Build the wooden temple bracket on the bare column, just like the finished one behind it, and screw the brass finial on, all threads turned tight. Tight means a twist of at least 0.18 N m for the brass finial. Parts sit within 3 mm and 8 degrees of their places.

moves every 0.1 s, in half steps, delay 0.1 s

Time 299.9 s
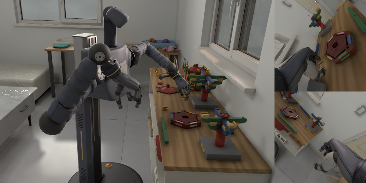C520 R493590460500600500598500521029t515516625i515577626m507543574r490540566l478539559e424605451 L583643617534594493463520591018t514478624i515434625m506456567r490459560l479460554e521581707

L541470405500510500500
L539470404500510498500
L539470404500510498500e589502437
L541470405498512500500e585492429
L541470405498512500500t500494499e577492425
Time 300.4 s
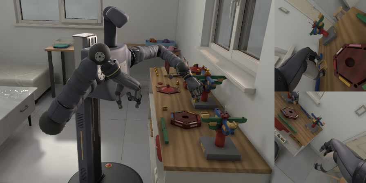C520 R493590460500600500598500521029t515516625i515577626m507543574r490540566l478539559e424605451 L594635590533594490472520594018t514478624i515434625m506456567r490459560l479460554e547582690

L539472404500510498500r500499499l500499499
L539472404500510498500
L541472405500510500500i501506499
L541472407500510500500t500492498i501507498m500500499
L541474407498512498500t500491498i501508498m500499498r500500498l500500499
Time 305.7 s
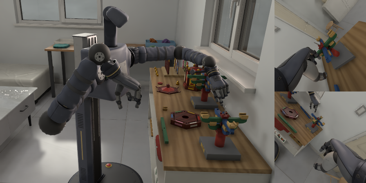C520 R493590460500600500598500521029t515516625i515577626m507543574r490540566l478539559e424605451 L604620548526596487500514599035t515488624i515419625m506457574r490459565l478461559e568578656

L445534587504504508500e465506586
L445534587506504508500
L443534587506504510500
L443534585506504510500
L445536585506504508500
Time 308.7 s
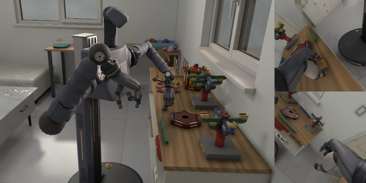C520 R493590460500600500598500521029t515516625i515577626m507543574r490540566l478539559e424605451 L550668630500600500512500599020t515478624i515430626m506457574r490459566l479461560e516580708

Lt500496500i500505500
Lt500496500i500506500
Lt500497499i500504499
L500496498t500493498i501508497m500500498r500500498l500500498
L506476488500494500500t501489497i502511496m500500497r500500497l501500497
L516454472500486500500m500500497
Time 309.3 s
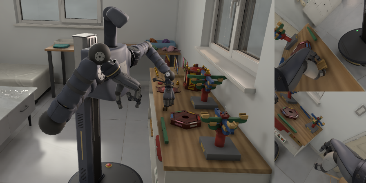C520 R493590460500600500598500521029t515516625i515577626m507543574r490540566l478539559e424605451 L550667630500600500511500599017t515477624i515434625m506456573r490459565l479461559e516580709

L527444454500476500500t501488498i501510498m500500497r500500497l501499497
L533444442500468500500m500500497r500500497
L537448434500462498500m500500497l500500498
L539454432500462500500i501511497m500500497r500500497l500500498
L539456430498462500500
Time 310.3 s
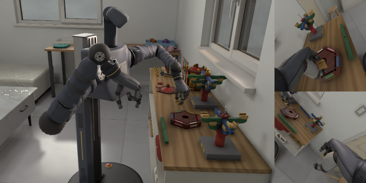C520 R493590460500600500598500521029t515516625i515577626m507543574r490540566l478539559e424605451 L570641596500600501451499587016t515476624i515434625m507456564r490459557l478459552e543582693

L541464428498462500500e571498431
L541464429498462500500
L541466428500462500500
L541466429500462500500
L541464429500462500500
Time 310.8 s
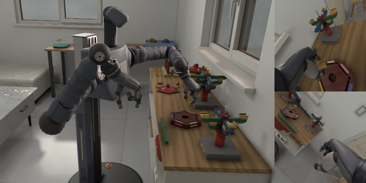C520 R493590460500600500598500521029t515516625i515577626m507543574r490540566l478539559e424605451 L581632576500600500423500564016t515476624i515434625m507455562r490458556l478458551e562581671

L541466429500462498500
L541466427500464498500e537474402
L541466426500464500500e529472398
L541468426500462500500
L541470427500462498500
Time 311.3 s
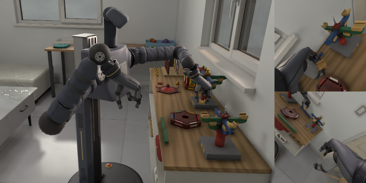C520 R493590460500600500598500521029t515516625i515577626m507543574r490540566l478539559e424604450 L593622556499600500406499533016t515476624i515434625m507455562r490458556l478458551e571576643

L543472429500464498500t500489497i502511497r500499499
L543476431500466500500
L535488438500472500500
L527498450500482498500
L516502474500492498500
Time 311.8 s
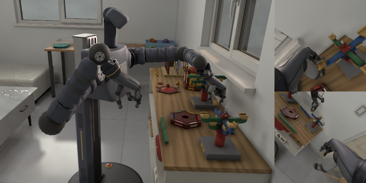C520 R493590460500600500598500521029t515516625i515577626m507543574r490540566l478539559e424604450 L603617538499600500400499503016t515476624i515434625m507455562r490457556l478458551e571573618

hold
hold
hold
hold
hold
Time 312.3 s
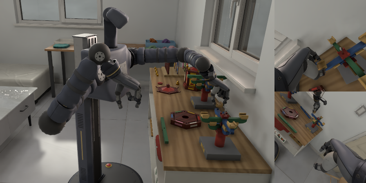C520 R493590460500600500598500521029t515516625i515577626m507543574r490540566l478539559e424605450 L605617536500600500400500501016t515476624i515434625m507455562r490457556l478458551e571573617

hold
L498506502498496498500
L496512502496492498500
L498512500
L500510500
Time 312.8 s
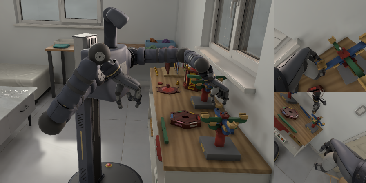C520 R493590460500600500598500521029t515516625i515577626m507543574r490540566l478539559e424605450 L604619536501600498400501498016t515476624i515434625m507455562r490457556l478458551e571575617

L500510500
L500510500
L502508500
L502506500500502500500
hold
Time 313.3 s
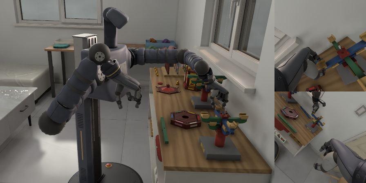C520 R493590460500600500598500521029t515516625i515577626m507543574r490540566l478539559e424605450 L605621536501600498400501498016t515476624i515434625m507455562r490457556l478458551e571576617

hold
hold
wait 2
L500500500t501494499i501505499
L500502500t501500500i500501500
Lt500502500i500499500
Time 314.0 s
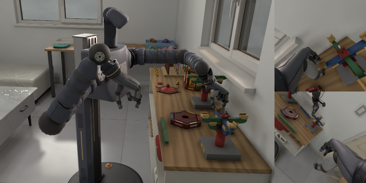C520 R493590460500600500598500521029t515516625i515577626m507543574r490540566l478539559e424605450 L605621536501600498400501498017t515476624i515433625m507455562r490457556l478458551e571576617

Lt500503500i500498500
L500498500t500503500i500496500
L500494502t500506500i500492500m500501503r500501502l500501501
L502482516500502500500t500504500i500493500m500501507r500503503l501503503
L502474534502502500500i500495500m500502507r500502506l500501504
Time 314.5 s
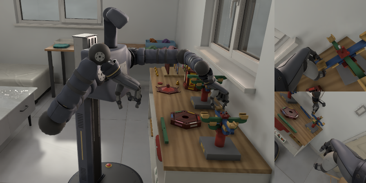C520 R493590460500600500598500521029t515516625i515577626m507543574r490540566l478539559e424605450 L605621536501600498400501499026t515482624i515426625m507456564r490458557l478459552e571575618

L503496560504502500500m500500506r500501504l500501503
L505526580504504500500m500500505l500500502e505508576
L507546586506506500500r500500502l500500503e501514586
L507554584506506500500
L511556580506506502500r500500502l501500502
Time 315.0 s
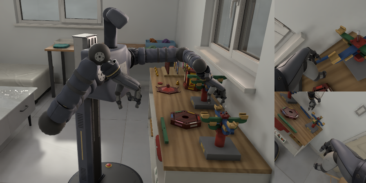C520 R493590460500600500598500521029t515516625i515577626m507543574r490540566l478539559e424605450 L606625555501600502400501503028t515483624i515423625m507457573r490460562l478460557e572578638

L521556578506506502500r500500502l501500502
L533554574506506500500m500499501r500500502
L545552571506506500500r500500502e487516552
L559548563506506500500e490512538
L569542555506506498500e494510522
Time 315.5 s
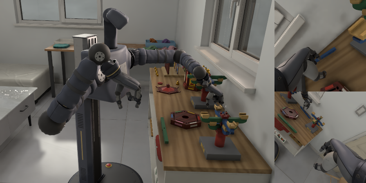C520 R493589460500600500598500521029t515516625i515577626m507543574r490540566l478539559e424604450 L615640575501600508400500509028t515483624i515423625m507456574r490460565l479460559e569584653

L577538547506504498500
L583532541506504498500l500501500
L578536537506506500500
L570542531504506500500
L552544521502504498500
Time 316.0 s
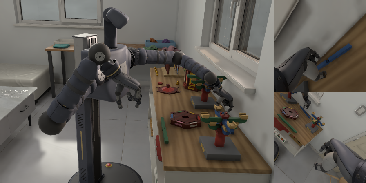C520 R493590460500600500598500521029t515516625i515577626m507543574r490540566l478539559e424605450 L636651588501599514401499514029t515483624i515423625m507456574r490460566l478461559e569588652

L530540512502502498500
L514524506
hold
hold
hold
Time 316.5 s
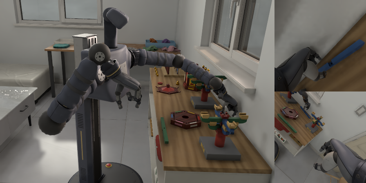C520 R493590460500600500598500521029t515516625i515577626m507543574r490540566l478539559e424605450 L642658590502599515401500515029t515483624i515423625m507456574r490460566l478461559e569591650

hold
L500514498t500496500i500504500
L502530498t500495500i500505500
L502538498i500505500e498510492
L502534500t500496500i500505500
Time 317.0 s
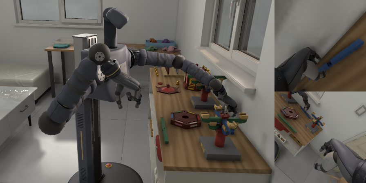C520 R493590460500600500598500521029t515516625i515577626m507543574r490540566l478539559e424604450 L642662590502599515401500515023t515479624i515427625m507456574r490460566l478461559e569593649

L500526500i500505500
L500516500t500497500i500505500
L500506500t500497500i500505500
Lt500497500i500505500
L498500500t500496500i500506500
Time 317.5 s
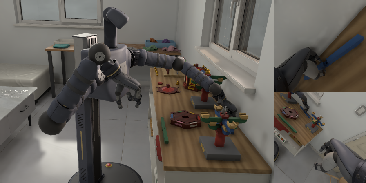C520 R493590460500600500598500521029t515516625i515577626m507543574r490540566l478539559e424605450 L643667590502599515401500515015t515475624i515435626m507456574r490460566l478461559e569595648

Li500506500
Lt500496500i501506500
Lt500496500i501506500
Lt500500501i500502499
Lt501495499i501507498m500500499r500500499
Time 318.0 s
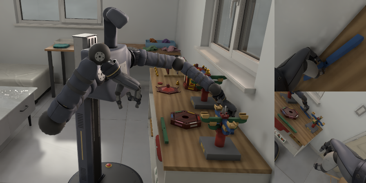C520 R493590460500600500598500521029t515516625i515577626m507543574r490540566l478539559e424605450 L642667590502599515401500515008t515472625i516442626m507456574r490460566l478461559e569595648

Lt501489497i502511496m500500497r500500497l501499498
L498496500t501485495i502514495
L488474500m500500497r500500497l501499497
L476448498t501485496i503515495m500500497r500500497
L464426492498498500500m500500497r500500497l500500498
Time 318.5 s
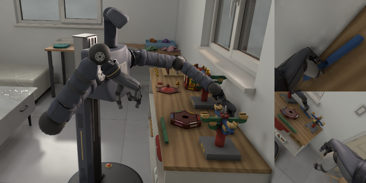C520 R493590460500600500598500521029t515516625i515577626m507543574r490540566l478539559e424605450 L641663590502599515401500515006t515470624i516443626m507456571r490460562l479460556e569592651

L456414487m500500497r500500497l500500498e498458526
L456408485498496500500e498456520
L456408483t502485496m500500497r500499497l500499498e500456512
L458408481498496502500
L458408479m500500497l500499498
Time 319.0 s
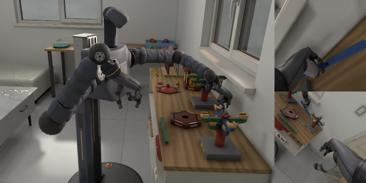C520 R493590460500600500598500521029t515516625i515577626m507543574r490540566l478539559e424605450 L629640586503599513401501512006t515470624i517443626m507456566r490459558l479459553e568581656

L458406473498496502500
L458410467t503485496m500499498r499499499l500499498
L461414456500496502500
L463420446498496500500e509456454
L467430434498496500500m500500499r500498499e509458442
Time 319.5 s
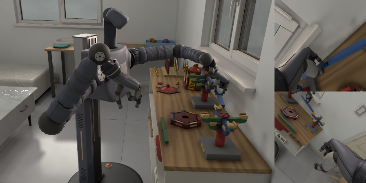C520 R493590460500600500598500521029t515516625i515577626m507543574r490540566l478539559e424604450 L618615577501599512400500509006t515470624i517443626m507455563r490458556l478458551e569571650

L469440424498496502500e509466428
L471454414e507474416
L475462408498496500500e503478412
L479472404e497478408
L483480402498496500500
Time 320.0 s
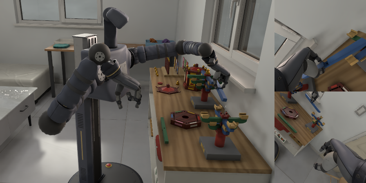C520 R493590460500600500598500521029t515516625i515577626m507543574r490540566l478539559e424604450 L610602554500600510400500505006t515470624i517443626m507455563r490457556l478458551e570563627

L485486400498496500500
L485490400
L485496404498498498500
L485500410496496498500t504485496
L489510430
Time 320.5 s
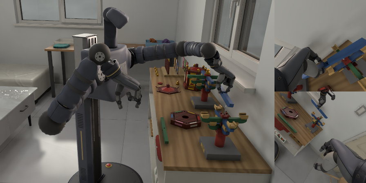C520 R493590460500600500598500521029t515516625i515577626m507543574r490540566l478539559e424604450 L606599527500600509400500502006t515470624i517443626m507455563r490457556l478458550e564563600

L493518452e479502452
L498514476e488502476
L500504494
hold
hold
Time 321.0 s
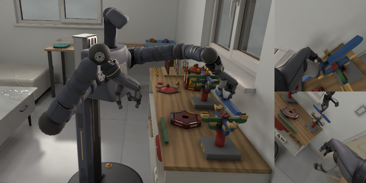C520 R493590460500600500598500521029t515516625i515577626m507543574r490540566l478539559e424604450 L605602518500600508400500501006t517470624i517443626m507455563r490457556l478458550e561564593

hold
hold
L500504502500500496500
L502510506502502494500
L502510504502502494500
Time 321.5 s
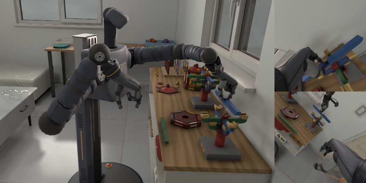C520 R493590460500600500598500521029t515516625i515577626m507543574r490540566l478539559e424605450 L605603518502600508400502502006t517470624i517443626m507455563r490457556l478458550e562564594

L500510502
L500512502
L500512502
L500506500t501485496
hold
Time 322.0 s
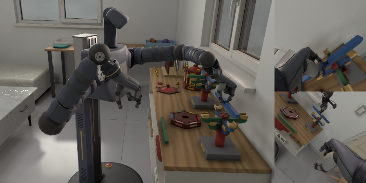C520 R493590460500600500598500521029t515516625i515577626m507543574r490540566l478539559e424605450 L605606518504600509400504502006t517470624i517443626m507455563r490457556l478458550e563566594

hold
hold
hold
L500506500
L500512500498498502500
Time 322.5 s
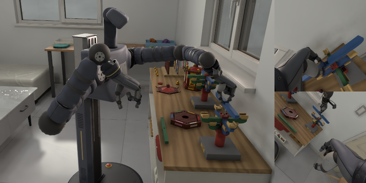C520 R493590460500600500598500521029t515516625i515577626m507543574r490540566l478539559e424605450 L605606518504600509400504502006t517470625i517443626m507455563r490457556l478458550e563566594

L500514500
L500512500
hold
hold
hold
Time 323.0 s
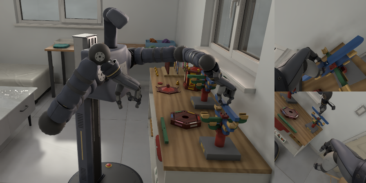C520 R493590460500600500598500521029t515516625i515577626m507543574r490540566l478539559e424605450 L605609518503600508400503501006t517470625i517442626m507455563r490457556l478458550e563567594

hold
hold
L500522500
L500540502498498500500
L502536502
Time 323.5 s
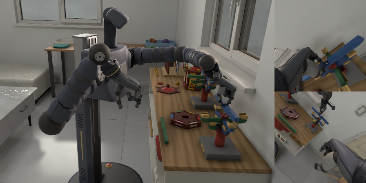C520 R493590460500600500598500521029t515516625i515577626m507543574r490540566l478539559e424605450 L605612518503600508400503501006t517470625i517442626m507455563r490457556l478458550e564570595

L502518500
L500510500
L498506500
hold
hold
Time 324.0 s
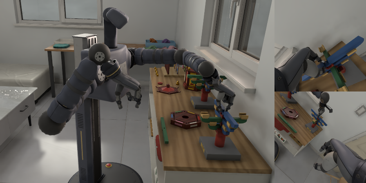C520 R493590460500600500598500521029t515516625i515577626m507543574r490540566l478539559e424605450 L605617518503600507400503501006t517470625i517442626m507455563r490457556l478458550e564572595

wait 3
L500500500t500492498i500508497
Lt501500500i500501500
Lt500501500i500499500
Lt500503500i500497500
Lt500504500i500496500
L500494502500502500500t500507499i500490499m500500502r500501502l500501501
L498476502502508500500t499510499i499486499m500503504r500504504l501502505e500478508
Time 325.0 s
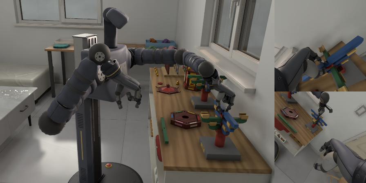C520 R493590460500600500598500521029t515516625i515577626m507543574r490540566l478539559e424605450 L605616518503600507400503501015t517476625i517436626m507455563r490457556l478458551e564572595

L496460504502516500500t499506500m500502507r500501505l500501504
L490458508502524500500t499502500i499494500m500501507r500501503l501502504
L486464512504532500500i499499500m499500506r500499504l501501504
L478480516504536500500m499499504l501501504
L472494520504538500500m500499503r500500503
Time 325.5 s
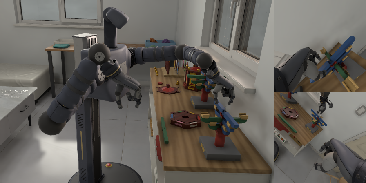C520 R493590460500600500598500521029t515516625i515577626m507543574r490540566l478539559e424605450 L602607520506599509403503526025t515481624i515425625m506457573r490459563l479461558e566566603

L470506522504538500500r500500502
L470514522502538500500m500500501l500500501
L470518522502536500500r500501501
L470518522504536498500r500501501
L470518520504538498500e507504542
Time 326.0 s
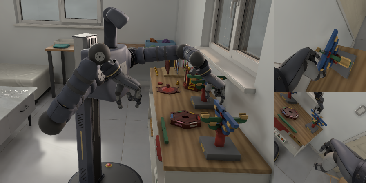C520 R493590460500600500598500521029t515516625i515577626m507543574r490540566l478539559e424605450 L594611526511599510419503558025t515481624i515426625m506457574r490460566l479461560e570569617

L472520520504538498500
L472520522504536498500
L472520522502536500500
L472520520502536498500
L472522520502536498500
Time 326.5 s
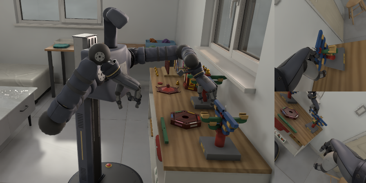C520 R493590460500600500598500521029t515516625i515577626m507543574r490540566l478539559e424605450 L586616532516598508444503583025t515481624i515426625m506457574r490460566l479461560e572572629

L472520520502538498500
L472520522502538498500
L472522522502536498500
L472522520502536496500e498506534
L472520520502538496500
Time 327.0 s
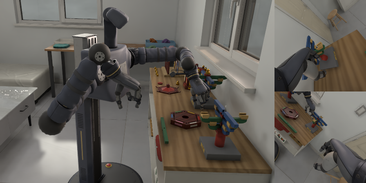C520 R493590460500600500598500521029t515516625i515577626m507543574r490540566l478539559e424605450 L578622537521598503476502597025t515481624i515426625m506457574r490460566l479461560e572576639

L472520522500538498500
L472522522500536498500
L474522522500536496500
L474522522500536496500
L472522520500538498500
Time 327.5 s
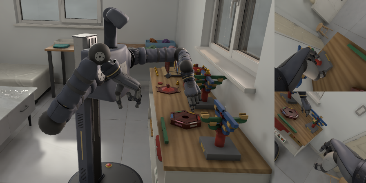C520 R493590460500600500598500521029t515516625i515577626m507543574r490540566l478539559e424605450 L571628542525597495511502599025t515481624i515426625m506457574r490460566l479461560e570580648

L472522520500538498500
L474522522500536496500
L474522522500536496500
L474522522500538496500
L474522520498538496500
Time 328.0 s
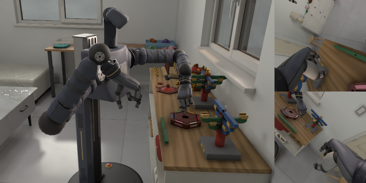C520 R493590460500600500598500521029t515516625i515577626m507543574r490540566l478539559e424605450 L563634548525596486545501589025t515481624i515426625m506457574r490460566l479461560e569585654

L474522520498538498500
L474522520498538498500e496510512
L474524520498538496500e496512510
L476524522498536496500
L476524522498536498500
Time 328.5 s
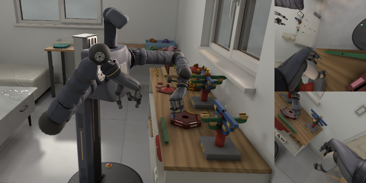C520 R493590460500600500598500521029t515516625i515577626m507543574r490540566l478539559e424604450 L556640553521595476574501568025t515481624i515426625m506457574r490460566l479461560e567589657

L476524520498538498500
L476524520498538498500
L476524520496538498500
L476524520496536498500
L476524518498536498500
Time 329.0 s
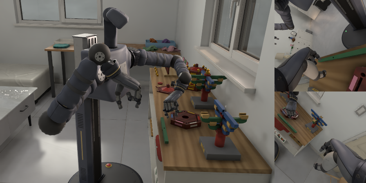C520 R493590460500600500598500521029t515516625i515577626m507543574r490540566l478539559e424605450 L549647558513593467593500538025t515481624i515426625m506457574r490460566l479461560e566595658

L480524516498536498500e500512494
L488516510498522500500e500506496
Le500502498
hold
hold
L492512508498516500500
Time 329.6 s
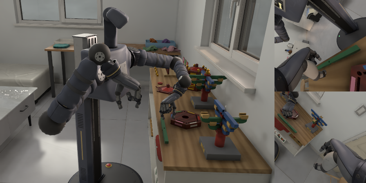C520 R493590460500600500598500521029t515516625i515577626m507543574r490540566l478539559e424605450 L546650560508593464598500522025t515481624i515426625m506457574r490460566l479461560e566597657

L482524514498530500500
L480534516498530500500
L484534512498522498500
L492522508498512500500
hold
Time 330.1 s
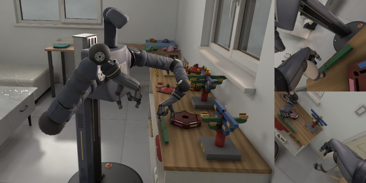C520 R493590460500600500598500521029t515516625i515577626m507543574r490540566l478539559e424605450 L541657563500592461600500501025t515481624i515426625m506457574r490460566l479461560e565602656

L500500500
hold
hold
hold
L498516498t500496500i500505500
L496530496e500508492
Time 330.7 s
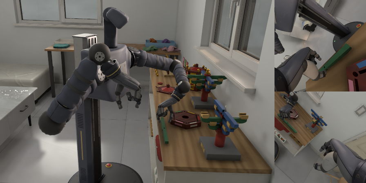C520 R493590460500600500598500521029t515516625i515577626m507543574r490540566l478539559e424605450 L541659563500592461600500500023t515480624i515427625m506457574r490460566l479461560e565602656

L496536496500502498500t500496500i500505500
L498534498t500497500i500505500
L498526500500500500500t500497500i500505500
L500516500t500497500i500505500
L500508500t499496500i500505500
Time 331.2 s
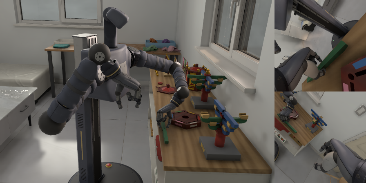C520 R493590460500600500598500521029t515516625i515577626m507543574r490540566l478539559e424605450 L541667562500592461600500499014t516475624i515435626m506457574r490460566l479461560e565605654

Li500506500
Lt499496500i500506500
Lt500496500i500506500
Lt500496500
Lt501496499i501506498
